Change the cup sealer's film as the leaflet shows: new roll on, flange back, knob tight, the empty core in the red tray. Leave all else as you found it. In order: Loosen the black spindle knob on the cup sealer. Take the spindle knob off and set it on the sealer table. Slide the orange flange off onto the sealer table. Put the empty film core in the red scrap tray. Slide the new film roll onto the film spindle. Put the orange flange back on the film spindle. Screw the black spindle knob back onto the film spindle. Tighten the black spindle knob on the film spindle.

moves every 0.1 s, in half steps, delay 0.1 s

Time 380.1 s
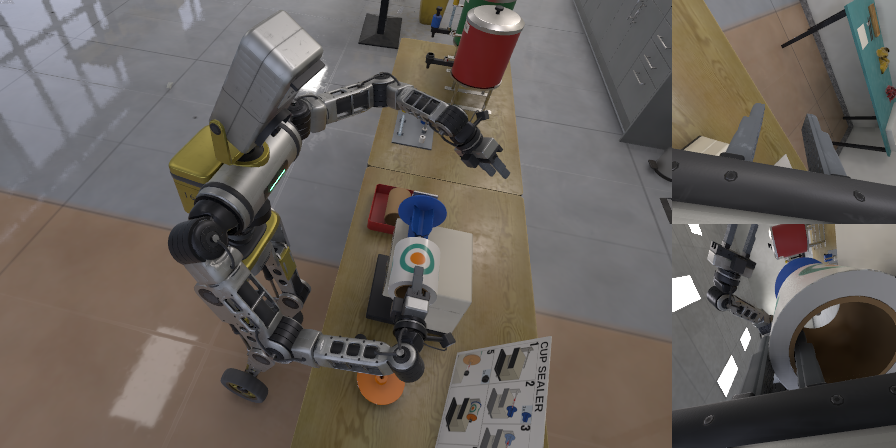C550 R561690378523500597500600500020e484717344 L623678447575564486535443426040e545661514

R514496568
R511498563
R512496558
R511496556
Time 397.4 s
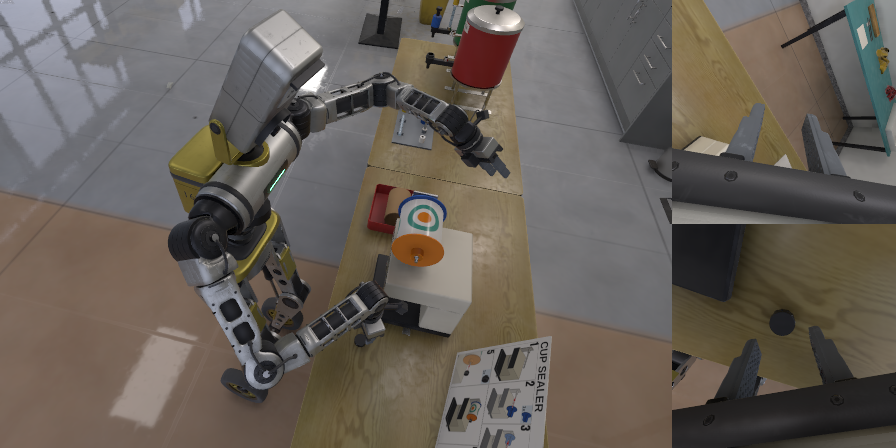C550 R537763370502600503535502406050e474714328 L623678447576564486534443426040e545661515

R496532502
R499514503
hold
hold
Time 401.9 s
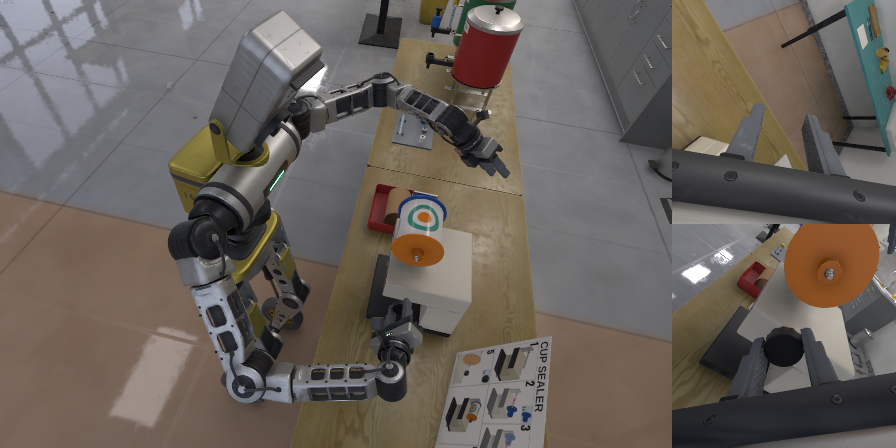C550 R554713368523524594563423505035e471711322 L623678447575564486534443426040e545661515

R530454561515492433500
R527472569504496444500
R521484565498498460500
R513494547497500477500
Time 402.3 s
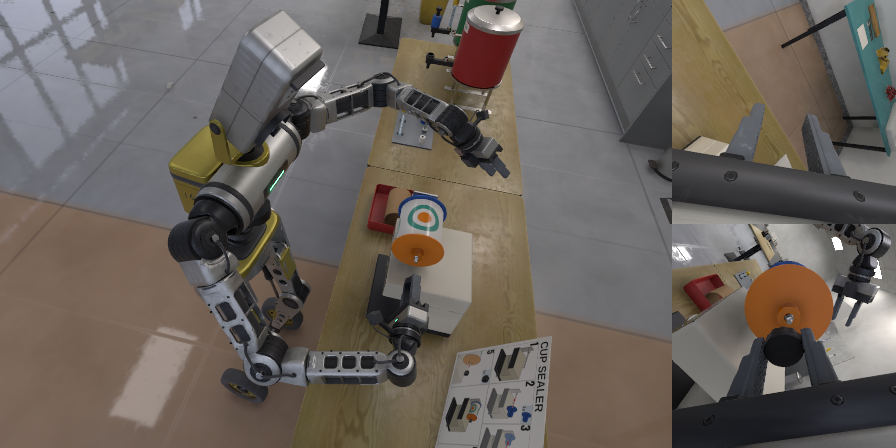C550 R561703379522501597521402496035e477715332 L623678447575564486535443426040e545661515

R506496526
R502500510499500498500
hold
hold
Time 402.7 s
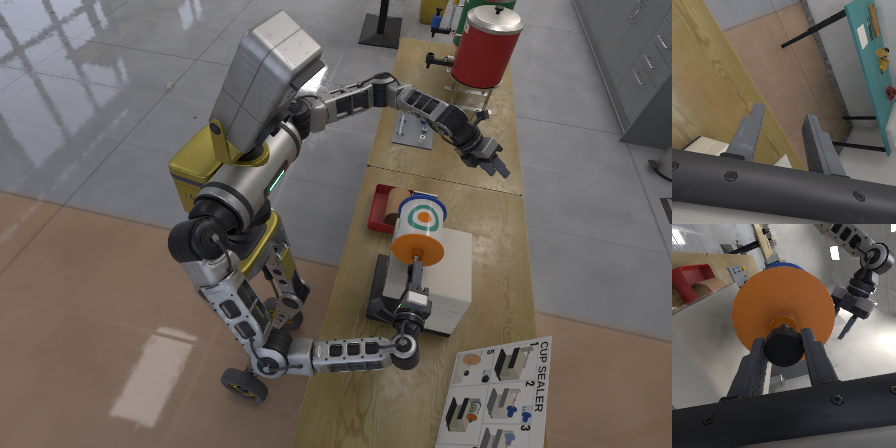C550 R562702386522500597511401498035e479716336 L623678447576564486534443426040e545661515

hold
R501500508497500477500
R503500516492500460500
R503500518493500468500
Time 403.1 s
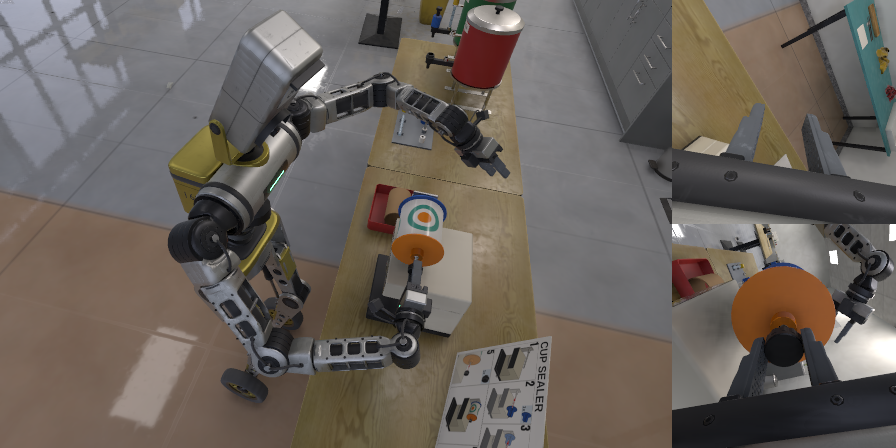C550 R563702387522500598500400500035e480716336 L623678447576564486534443426040e545661515

R503500516
R503500516
R502500514
R502500510
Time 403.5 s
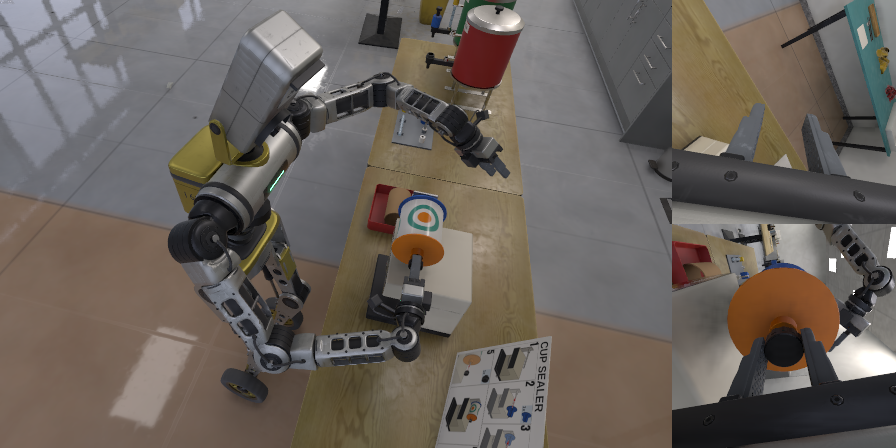C550 R563702391522500597491400502035e481717338 L623678447576564486534443426040e545661515

hold
hold
R500500506500500506500
R501500508507500538500
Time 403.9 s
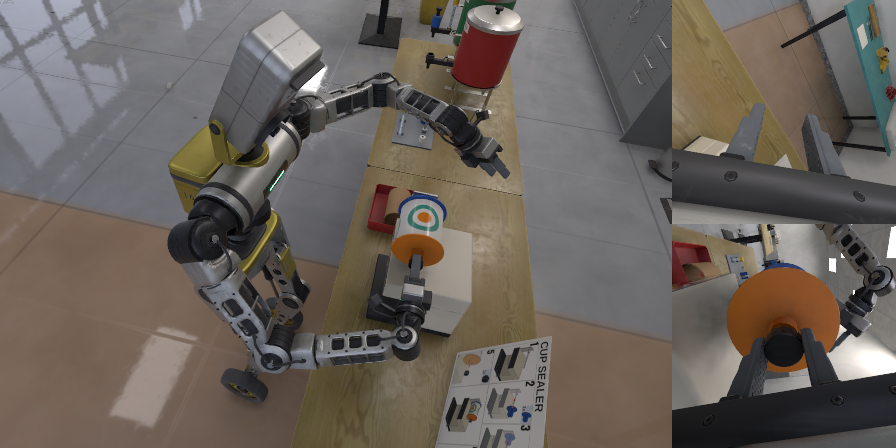C550 R563702391522500597491400502035e481717339 L623678447576564486534443426040e545661514

R501500508515500572500
R501500508519500596500
R501500508522500608500
R501500508523500612500e501494491
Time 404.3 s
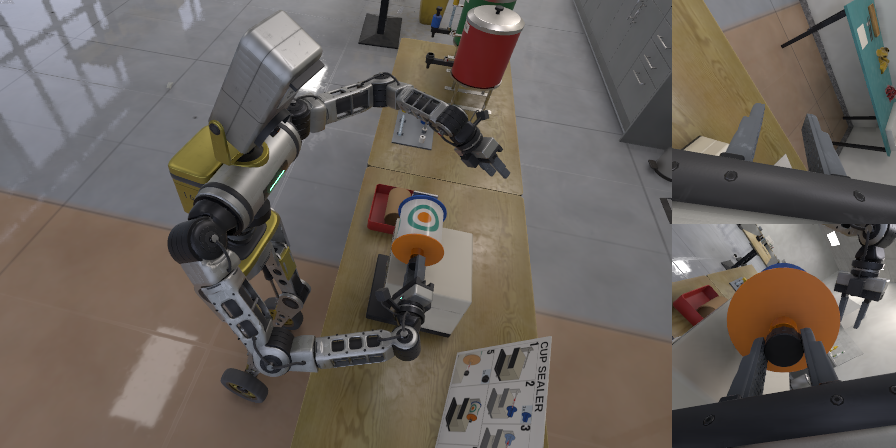C550 R563702391522500597543410490035e481716337 L622678447576564486534443426040e545661515

R501500508523500612500
R501500508524500614500
R501500508524500614500
R501500508524500614500
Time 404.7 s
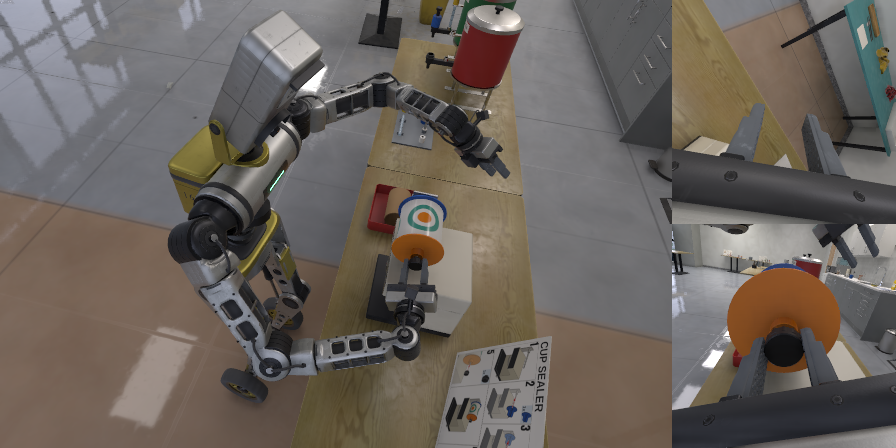C550 R564702391522500597594473479035e480714334 L622678447576564486534443426040e545661515

R501500508524500614500
R501500508524500614500
R501500508523500612500
R501500508523500612500
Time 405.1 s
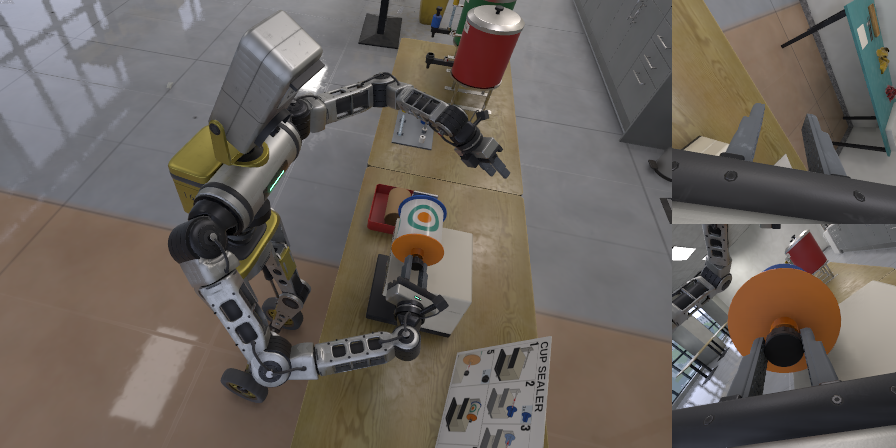C550 R564702391522500597583553481035e480711329 L622678447576564486534443426040e545661515

R501500508524500614500
R501500508522500614500
R501500508522500614500
R501500508524500614500
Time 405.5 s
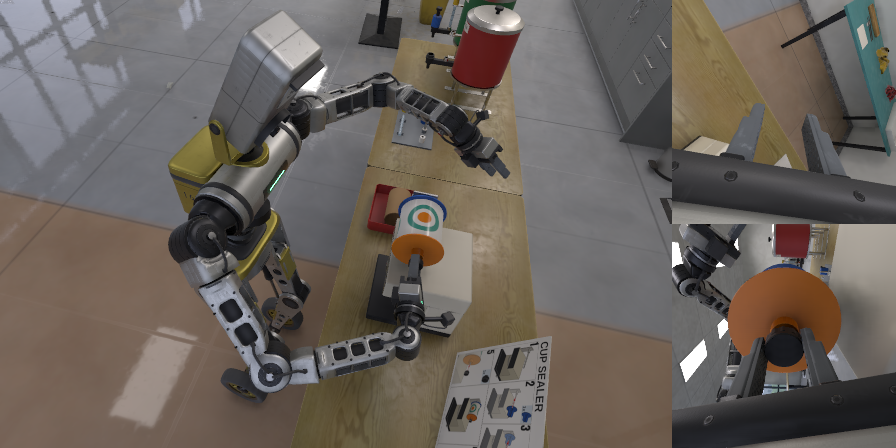C550 R564702391522500597517598496035e481707325 L622678447576564486534443426040e545661515

R501500508523500612500
R501500508523500612500
R501500508524500614500
R501500508524500614500
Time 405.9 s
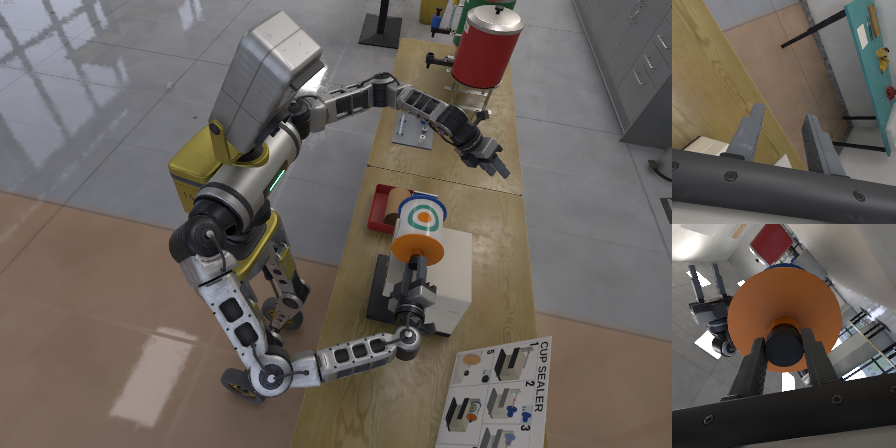C550 R564702391522500597441579514035e481703321 L622678447576564486534443426040e545661515

R501500508524500614500
R501500508524500614500
R501500508524500614500
R501500508524500614500
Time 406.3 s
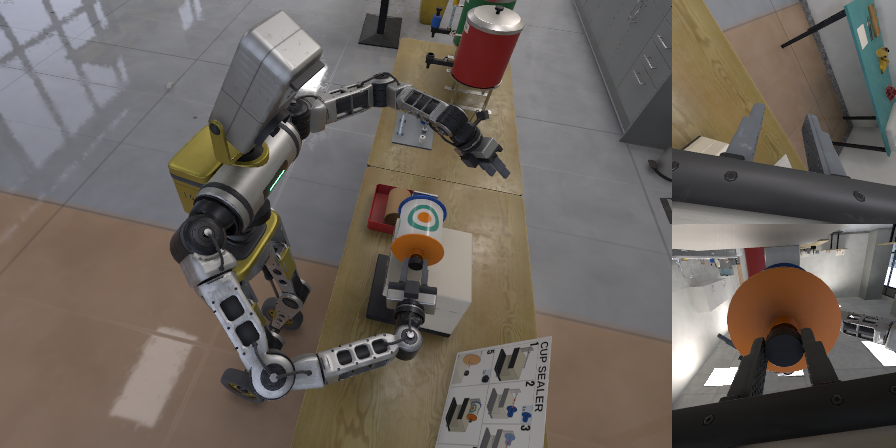C550 R564702391522500597403507522035e482697318 L622678447576564486534443426040e545661515

R501500508523500612500
R501500508523500612500
R501500508524500614500
R501500508524500614500
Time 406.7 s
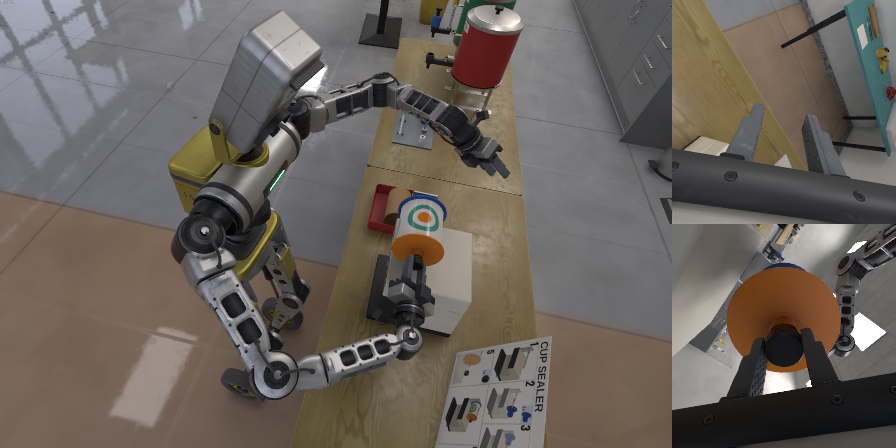C550 R564702391522500597429431516035e483691316 L622678447576564486534443426040e545661515

R501500508523500612500
R501500508520500604500
R501500508519500592500e514464496
R501500508511500556500e513474499
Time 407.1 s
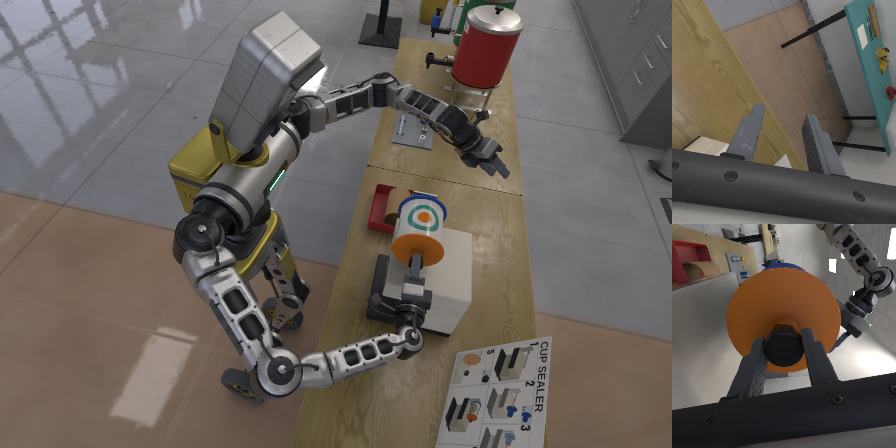C550 R564702391522500597498400500035e485685314 L622678447576564486534443426040e545661515

R501500508505500522500e506486500
Re503498501
hold
hold
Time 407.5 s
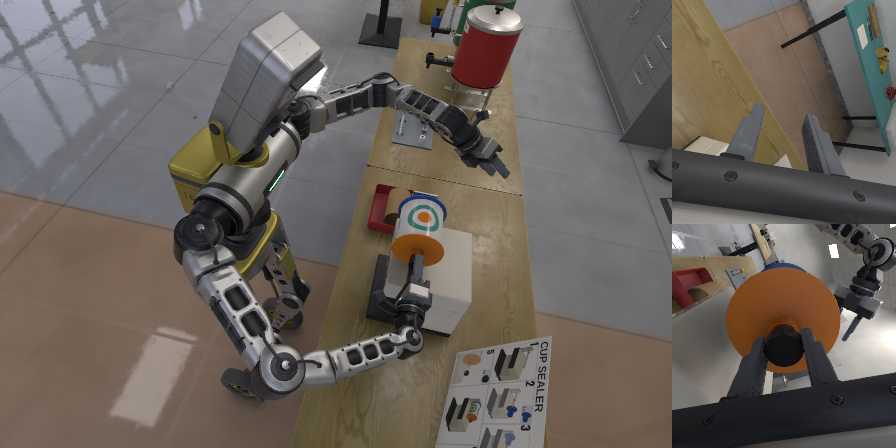C550 R564702391523500597514401496035e486682313 L622678447576564486534443426040e545661515

R501500502
hold
hold
hold
R500500500
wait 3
R500500500500500500510
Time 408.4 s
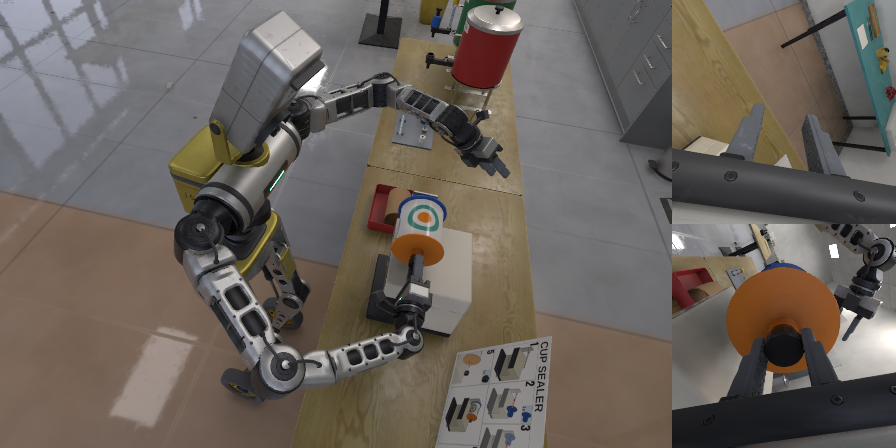C550 R564702391522500597514401496035e486682313 L623678447576564486534443426040e545661515

R501500502
R500500504
R500500506e507490501
Re507488501
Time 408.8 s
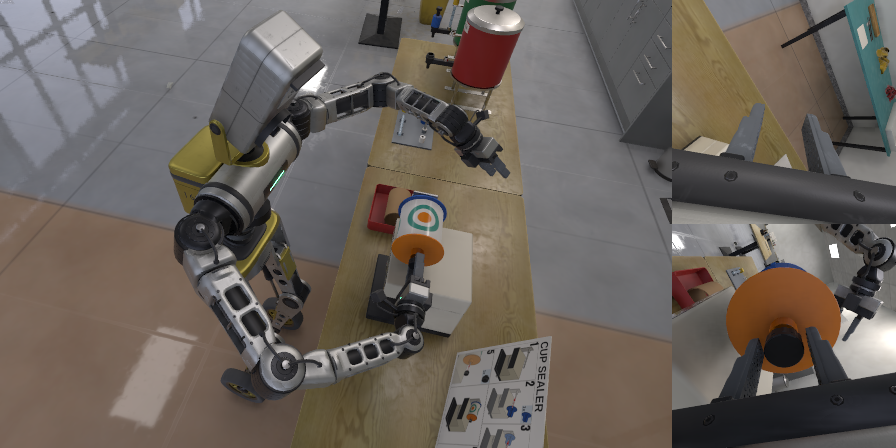C550 R564702392523500597514401497045e486682313 L623678447576564486534443426040e545661515

R500500500494500476500
R499500498488500440500
R499500498482500412500
R500500500479500398500
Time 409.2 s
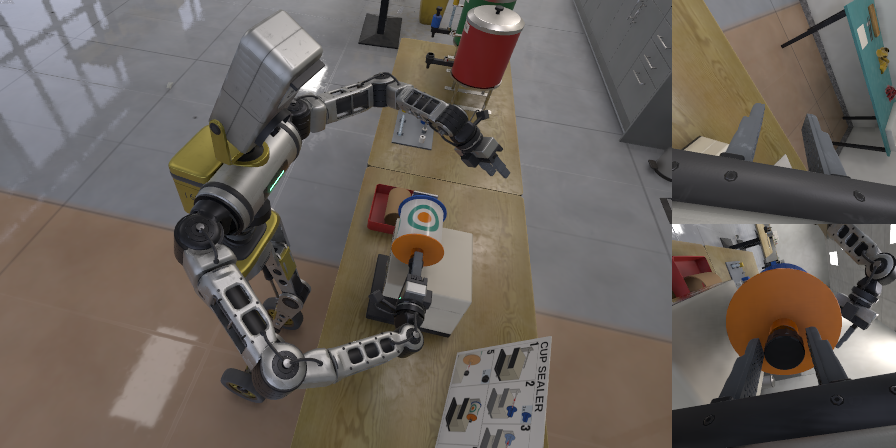C550 R564702392522500597494400501045e487682314 L623678447576564486534443426040e545661515

R500500500476500391500
R500500500477500388500
R500500500477500388500
R502500499477500390500
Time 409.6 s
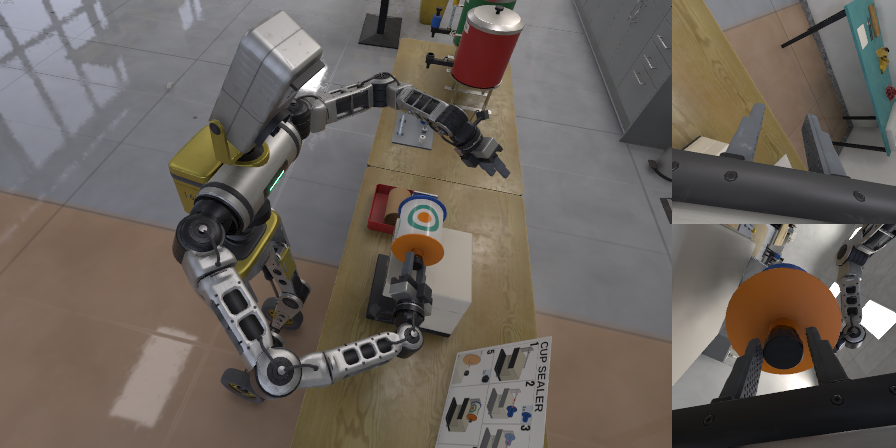C550 R564702392522500597426435517045e485688315 L623678447575564486534443426040e545661515

R502500499477500390500
R500502500477500390500
R500500500477500388500
R500500500477500388500
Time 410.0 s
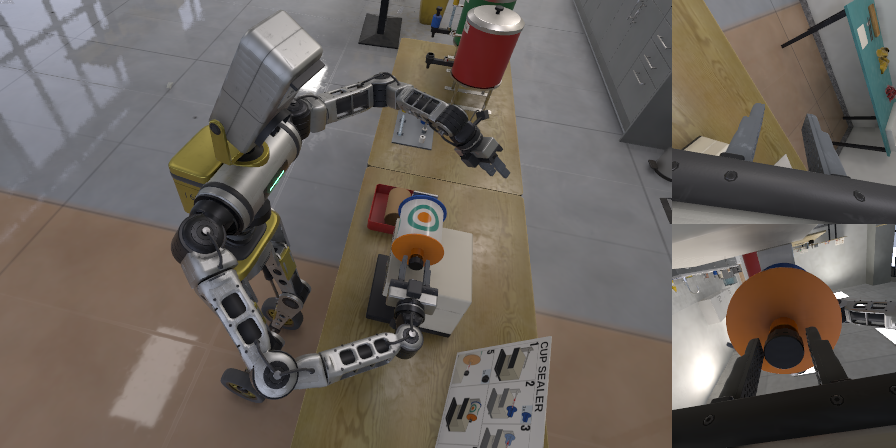C550 R564702392522500598403512522045e483694317 L623678447575564486534443426040e545661515

R500500500477500390500
R500500500477500390500
R500500500477502388500
R500500500477500388500
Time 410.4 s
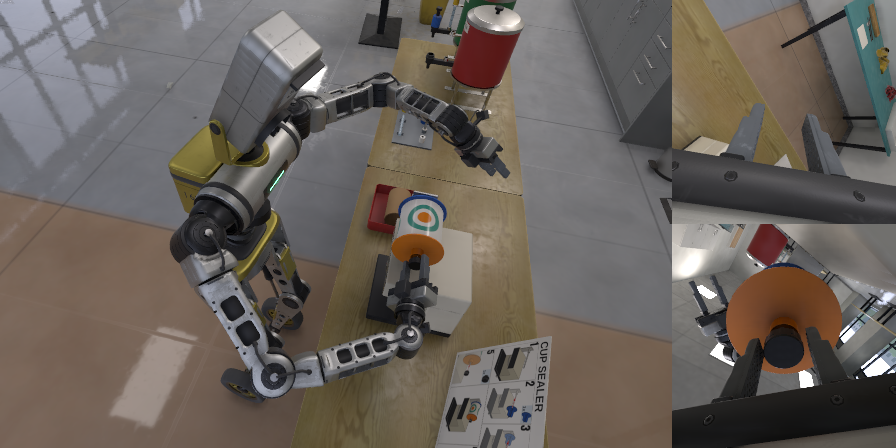C550 R564702392522500598444582513045e482700320 L623678447575564486534443426040e545661515

R500500500477500390500
R500500500477500390500
R500500500477500390500
R500498500477500388500
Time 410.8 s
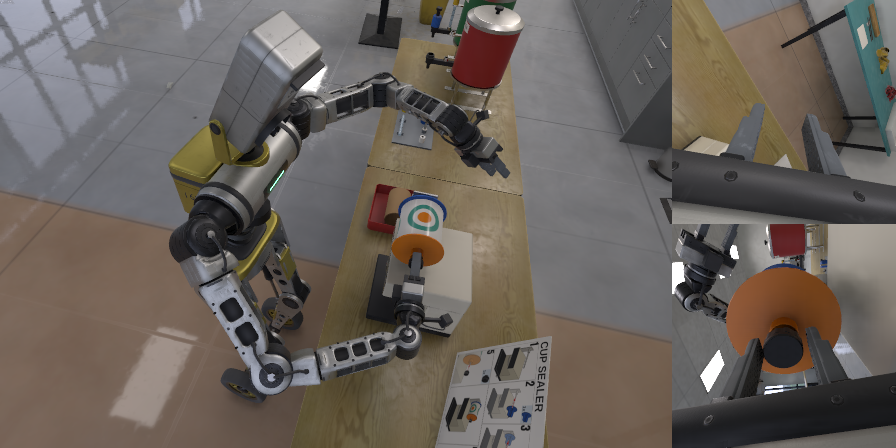C550 R564702392522500597521598495045e481705323 L623678447575564486534443426040e545661515

R500500500477500388500
R500500500477500388500
R500500500477500390500
R500498500477500390500
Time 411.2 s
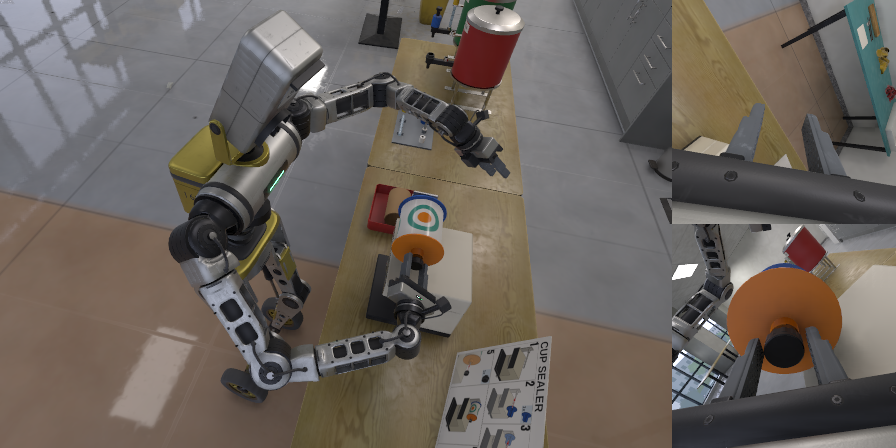C550 R564702392522500597585549480045e480709327 L623678447575564486534443426040e545661515

R500500500477500390500
R500500500477500388500
R500500500477500388500
R498500501477500388500
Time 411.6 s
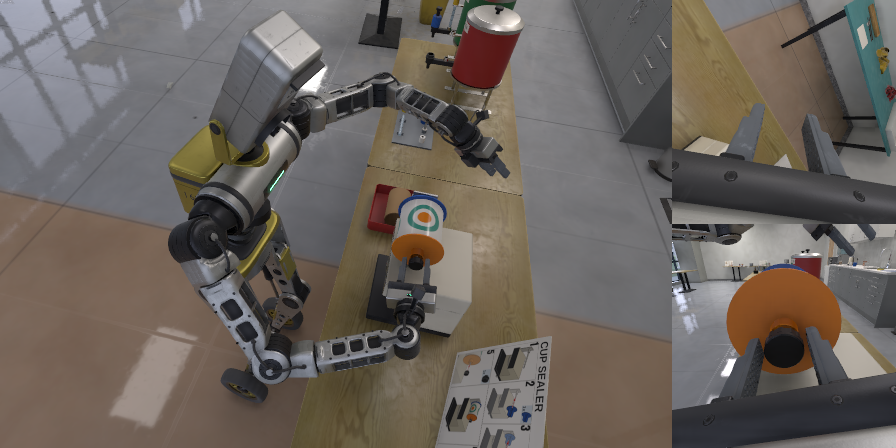C550 R564702391523500597592468478045e480713332 L623678447575564486534443426040e545661515

R500500500477500390500
R500500500476500391500
R500500500477500395500
R498500501479498400500
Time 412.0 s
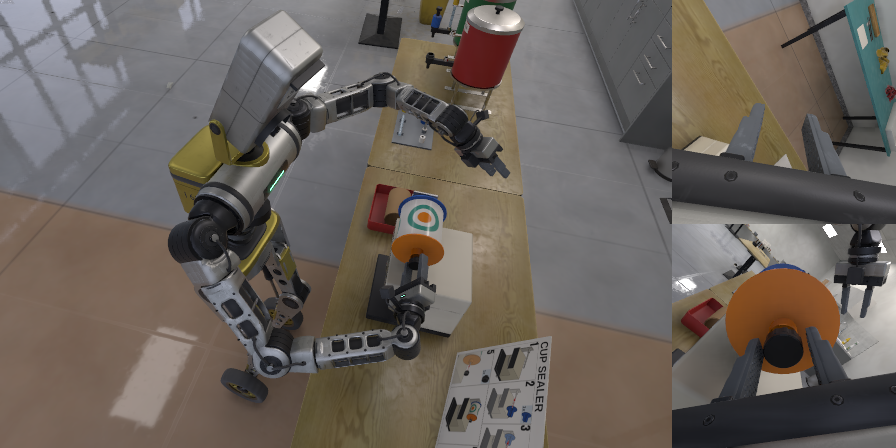C550 R564702391523500597539409491045e480716336 L623678447575564486534443426040e545661515

R500500500486500430500
R502500499493500468500
R500500500
hold
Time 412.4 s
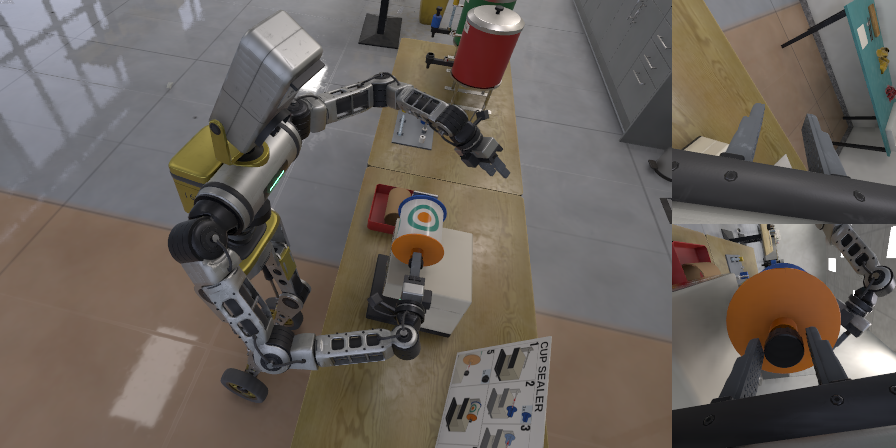C550 R564702391522500597490401502045e481717338 L623678447576564486534443426040e545661515

R500500500500500500460
R500500500500500500460
R500500500500500500460
hold
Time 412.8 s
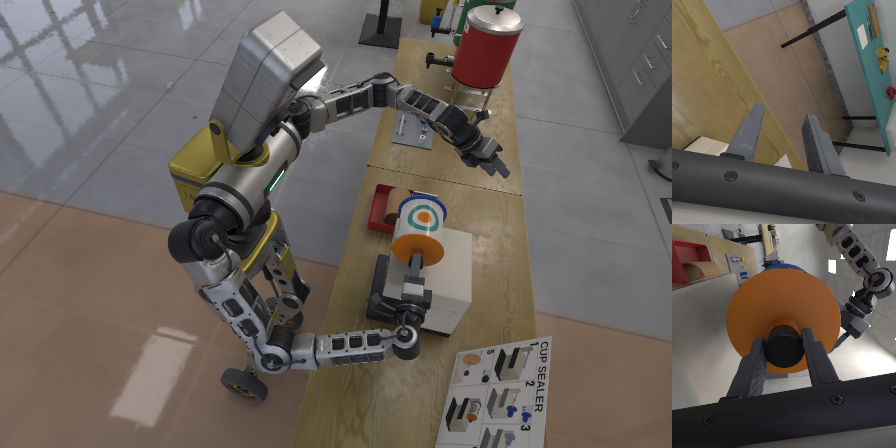C550 R564702391522500598489401502035e481717338 L623678447576564486534443426040e545661515

hold
R500500500505500526500
R500500500514500564500
R500500500519500592500
R500500500520500604500
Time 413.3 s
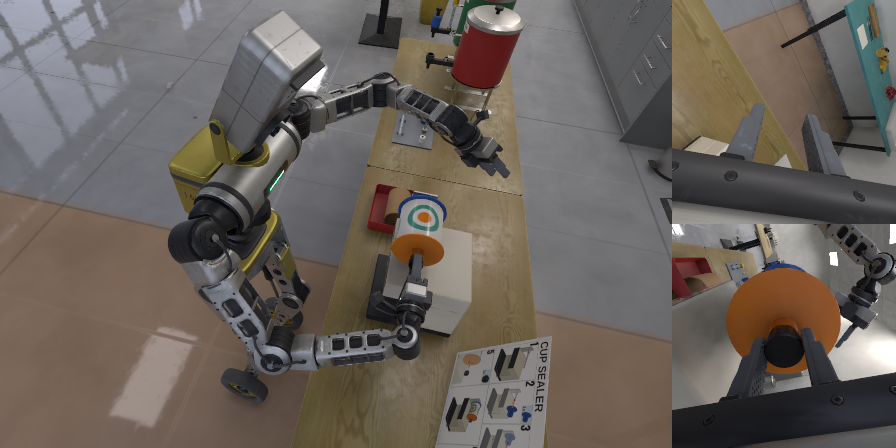C550 R564702391522500598511401497035e481716337 L623678447576564486534443426040e545661515

R500500500523500610500
R500500500523500612500
R500500500523500612500
R500502500523500612500
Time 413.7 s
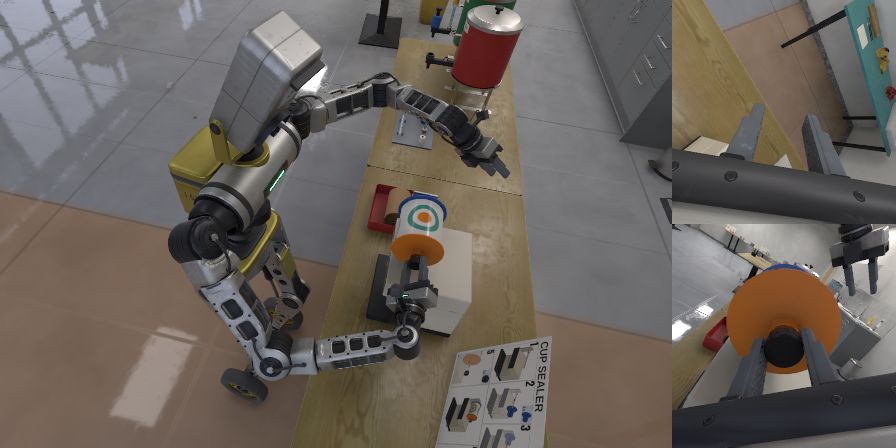C550 R564702391522500598577439482035e480714333 L623678447576564486534443426040e545661515

R500502500523500612500
R500502500523500612500
R500502500523500612500
R498502501523500610500
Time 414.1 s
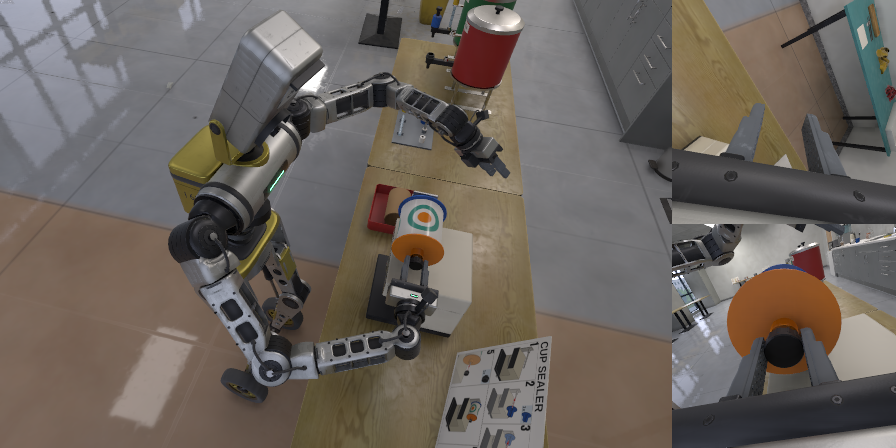C550 R564701391522500597596518478035e480711329 L623678447576564486534443426040e545661515

R498502501523500610500
R498502501523500612500
R498502501522500613500
R498500501523500612500
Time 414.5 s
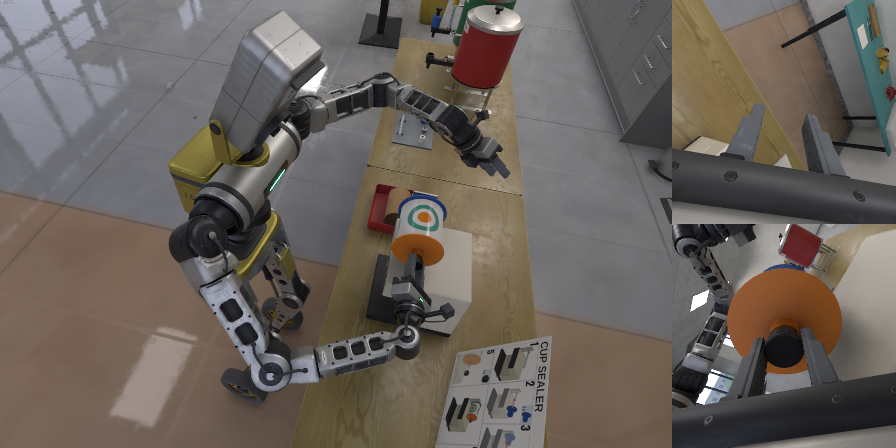C550 R564702392523500597552585488035e481707325 L623678447576564486534443426040e545661515

R498500501523500612500
R498500501523500612500
R498500501523500612500
R498500501523500610500
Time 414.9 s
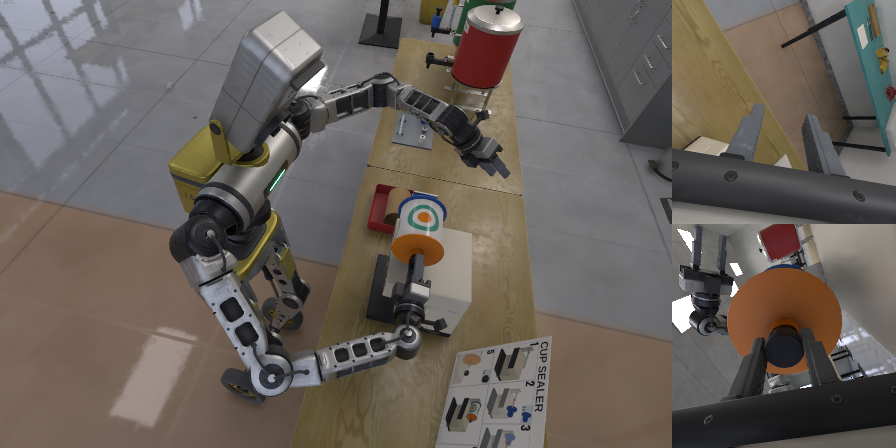C550 R564702392523500597473596506035e481702321 L623678447575564486534443426040e545661515

R498500501523500610500
R498500501523500612500
R498500501523500612500
R498500501525500611500
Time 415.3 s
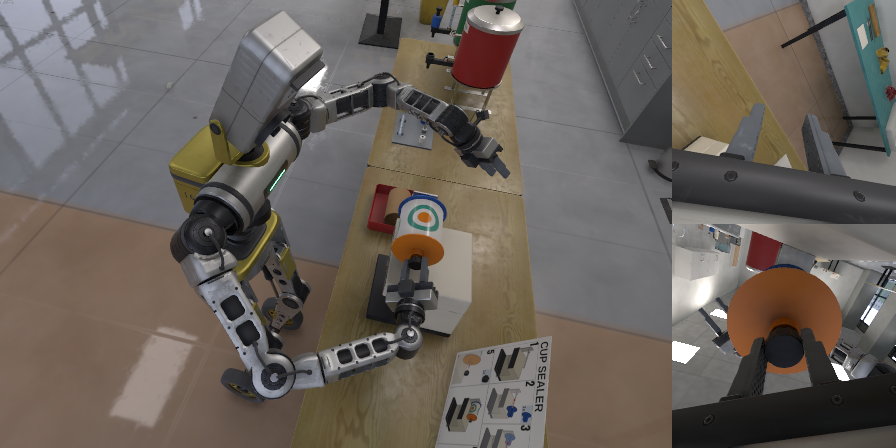C550 R564702392522500597412544520035e482697318 L623678447575564486534443426040e545661515

R498500501523500610500
R500500500523500610500
R500500500523500612500
R500500500523500612500
